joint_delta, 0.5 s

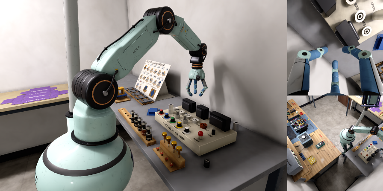R joints -17 43 70 -3 60 -94, 577 180 148, -1 -1 -100, -39 92 -1, 44, tips 0 -30 146, 26 15 146, -26 15 147. Torso joints 284. Base. Camera -104 -574 493, 39 86 -33, 90 -43 -5

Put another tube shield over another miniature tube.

R519668260503564487501t500500500i500500501m500499500 B500500500
